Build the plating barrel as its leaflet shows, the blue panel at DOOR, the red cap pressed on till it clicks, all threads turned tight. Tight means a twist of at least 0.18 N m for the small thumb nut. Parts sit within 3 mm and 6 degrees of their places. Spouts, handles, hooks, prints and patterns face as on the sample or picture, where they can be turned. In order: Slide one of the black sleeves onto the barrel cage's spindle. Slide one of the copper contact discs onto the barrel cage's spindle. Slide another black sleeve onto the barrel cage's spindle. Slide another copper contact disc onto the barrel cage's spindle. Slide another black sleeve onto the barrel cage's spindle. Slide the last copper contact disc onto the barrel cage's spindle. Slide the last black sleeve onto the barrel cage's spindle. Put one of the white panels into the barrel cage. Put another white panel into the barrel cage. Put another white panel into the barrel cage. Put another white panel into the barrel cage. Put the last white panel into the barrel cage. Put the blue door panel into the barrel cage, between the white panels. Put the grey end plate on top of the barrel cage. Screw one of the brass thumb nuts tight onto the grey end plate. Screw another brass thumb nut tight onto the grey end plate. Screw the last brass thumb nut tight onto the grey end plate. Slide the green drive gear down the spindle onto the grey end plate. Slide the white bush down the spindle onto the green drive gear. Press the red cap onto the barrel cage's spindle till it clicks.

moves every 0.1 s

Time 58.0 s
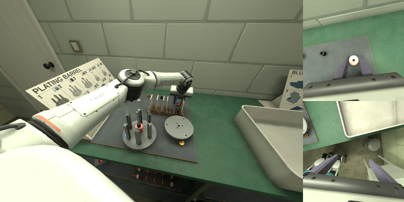C538 R615554246500600500584500446128e604491172 L549619393509591539597500477038e482543324 E532538

hold
hold
L500500500500500500492
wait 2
L500494500
L500485500
L499471499
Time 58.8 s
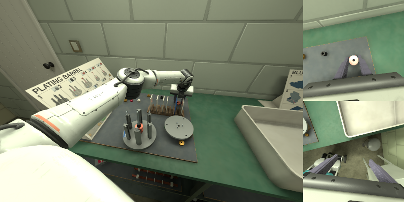C538 R615554246500600500584500446128e604491172 L549617393509591539597500477037e482541325 E532538

L498460498
L495453495500498500500e490468502
L490451490500495500500e486466503
L484453484500492500500e479467503
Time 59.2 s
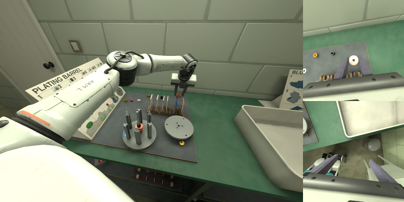C538 R615554246500600500584500446128e604491172 L547599392509591540598500480037e476528326 E532538

L478458479500490500500e476468503
L472465474499488501500
L468470471499486501500
L466477467499484500500
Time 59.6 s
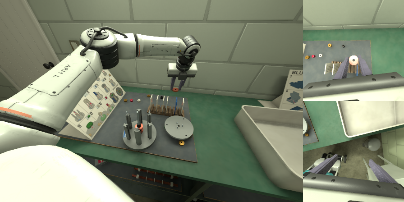C538 R615554246500600500584500446128e604491172 L537581382502591541600500496037e464515327 E532538

L464482465499483500500
L462487464499482501500
L461491463499482501500
L461494462499482500500e475486495
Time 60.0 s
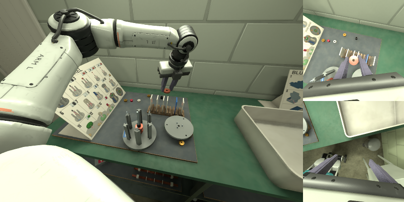C538 R615554246500600500584500446128e604491172 L518573365490591540597499524037e451507326 E532538

L461495461499481500500e476487494
L461495461499481501500e478490494
L461496462499481501500e478492494
L461496462499481501500e477493494
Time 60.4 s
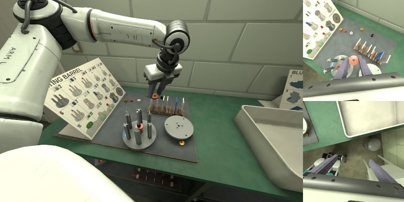C538 R615554246500600500584500446128e604491172 L501571348480591536587499550037e440502323 E532538

L461496462499482501500e478494494
L464501464499483500500e479498495
L469507468499485500500e483500496
L481512480499490501500
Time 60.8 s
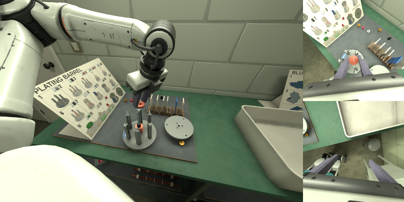C538 R615554246500600500584500446128e604491172 L485571332472591530571499570037e430501321 E532538

L492513491
L498509497
hold
hold
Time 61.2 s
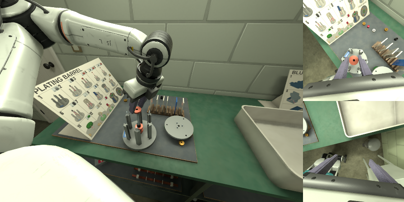C538 R615554246500600500584500446128e604491172 L483575330470591528569500572037e430502321 E532538

hold
L500503500500499500500
L500506500
L501507500
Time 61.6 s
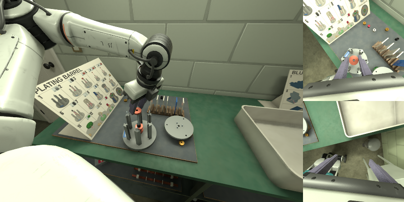C538 R615554246500600500584500446128e604491172 L483577330470591528568500573037e430503322 E532538

L501507500
L500511500
L500517500
L500524500
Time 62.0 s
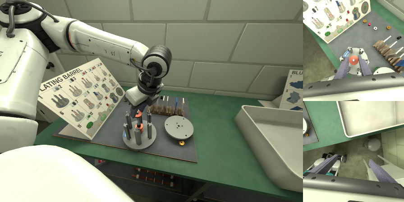C538 R615554246500600500584500446128e604491172 L483583330470591528568500573037e431505323 E532538

L500528500
L500528500
L500526499e504508505
L500519499e503505503
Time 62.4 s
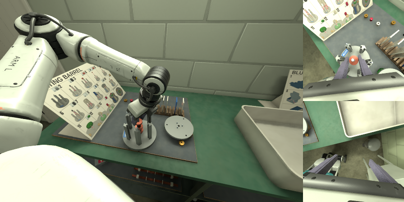C538 R615554246500600500584500446128e604491172 L483595330470591528568500573037e433509326 E532538

L500510500500500499510e501503501
L500504500500500500506
L500501500
hold
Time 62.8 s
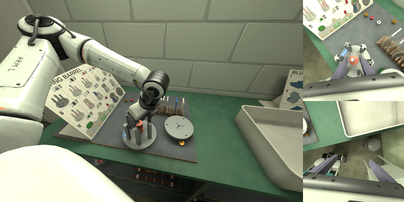C538 R615554246500600500584500446128e604491172 L483597330470591528568500573047e434510326 E532538

hold
hold
hold
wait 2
L500494500
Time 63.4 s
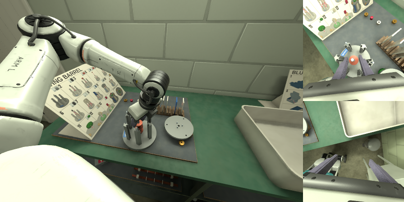C538 R615554246500600500584500446128e604491172 L483596330470591528568500573043e434510326 E532538

L500486500
L500474500
L500465500
L500460501
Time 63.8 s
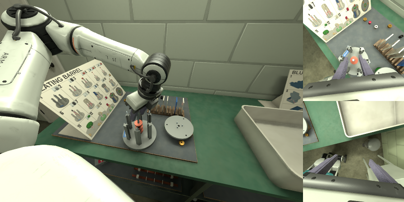C538 R615554246500600500584500446128e604491172 L483584330470591528568500573043e431506324 E532538

L502460505500502500492
L508466518500507500500e497489493
L514476532499512500500e501494497
L518491542499515500500e505503503
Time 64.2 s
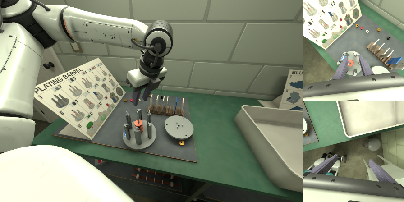C538 R615554246500600500584500446128e604491172 L488571340475592530577500563037e430502322 E532538

L520505546500516500500e507509507
L521513546501517499500e508512508
L521517546501517499500e509513508
L521518546501517499500e510513508
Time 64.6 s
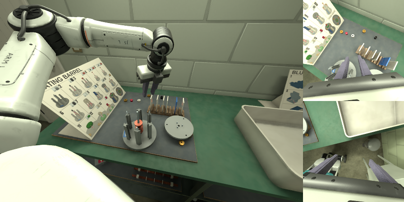C538 R615554246500600500584500446128e604491172 L497576360483592535591501542035e434507325 E532538

L521517545501517499500
L521517545500517499500
L521518545500517500500
L521518544501517500500
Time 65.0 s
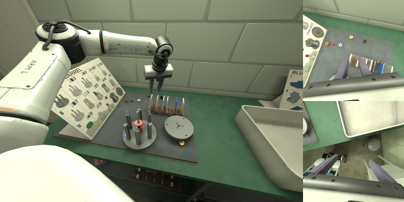C538 R615554246500600500584500446128e604491172 L505582378491593537598501521035e440513328 E532538

L522517544501517499500
L521518544500517499500
L521520543500517499500
L521524541501516499500
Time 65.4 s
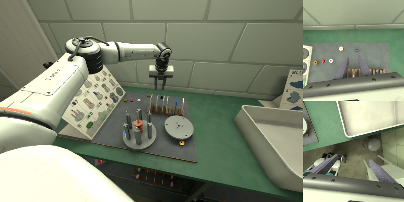C538 R615554246500600500584500446128e604491172 L515591399502593537600500493035e450522331 E532538

L519529538501514499500
L515534530501511500500
L511536521501508500500
L507528511501505500500
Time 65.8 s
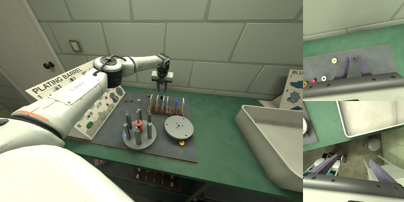C538 R615554246500600500584500446128e603491172 L520606411508593536598500478035e464535331 E532538

L503518504
L502508501
L500503500
L500501500
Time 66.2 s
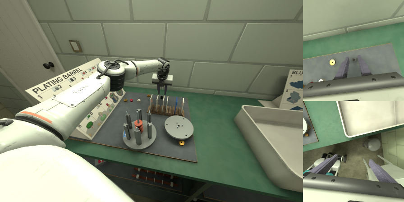C538 R615554246500600500584500446128e604491172 L521609411508593536597500477035e466538331 E532538

hold
L500501500
L500505500
L500511500
L501516500500500499500
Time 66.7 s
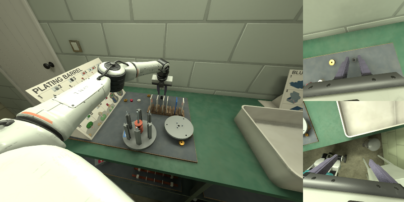C538 R615554246500600500584500446128e604491172 L521611411508593536597500477035e466539331 E532538

L500518500
L499514500
L500509500
hold
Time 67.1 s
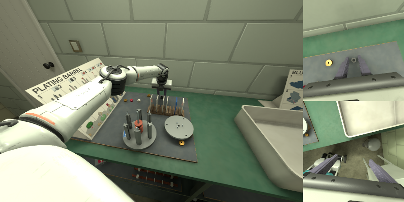C538 R615554246500600500584500446128e604491172 L521617411509593536597499477035e466542331 E532538

hold
L500500500500500500477
L500500500
hold
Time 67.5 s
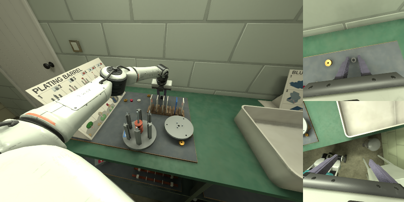C538 R615554246500600500584500446128e604491172 L521618411509593536597499477022e466543331 E532538

hold
hold
hold
L500500500500500500493
L500500500500500500504
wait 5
L500493500
L500485500
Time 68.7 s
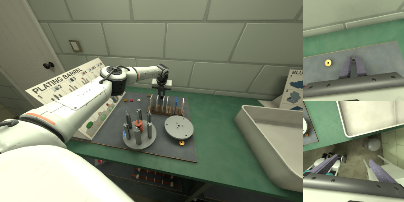C538 R615554246500600500584500446128e604491172 L521618411509593536597499477018e466542331 E532538

L499472499
L499462497500499500500
L496456491500495500500
L491455483500492501500e481466500
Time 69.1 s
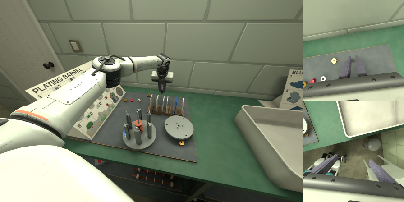C538 R615554246500600500584500446128e604491172 L521604410508593537598499479018e462533331 E532538

L487459474499488501500
L484465467499485500500
L483472463499483500500
L482478462499482500500
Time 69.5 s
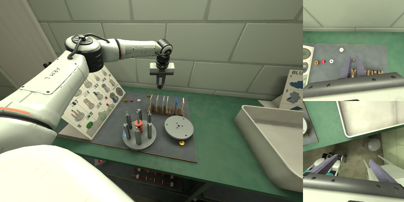C538 R615554246500600500584500446128e604491172 L514585396500592538600499502018e450519330 E532538

L482483461499482500500
L482486461499482500500
L482489461499481501500e488484493
L482491461498481501500
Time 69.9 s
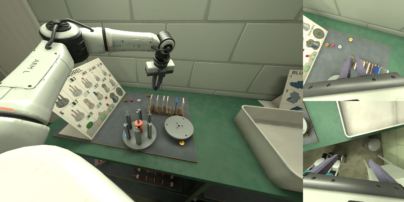C538 R615554246500600500584500446128e604491172 L506578379490592537596499529018e442512328 E532538

L482492460498482500500
L482492460499482500500
L482492460499481500500
L483492460499481500500
